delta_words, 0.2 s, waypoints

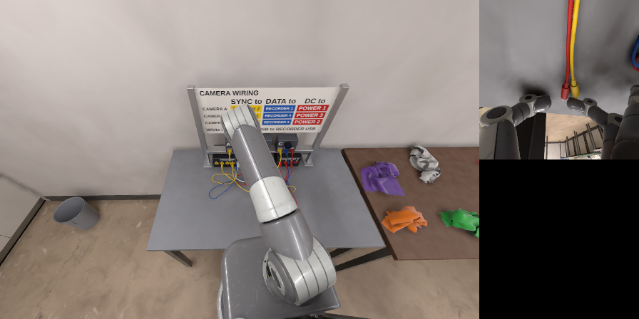R 205 976 286, 22 90 -38, 94 -9 33, 25, tips 0 -25 158, 30 125 157, 0 23 160, -30 125 157. Base. Camera 984, 0 79 62, 100 0 0

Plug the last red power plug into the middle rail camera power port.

R left 6 down 1 away 13 tipaway 0 open 1t500500500i500500500m500501500r500500500 B500500500
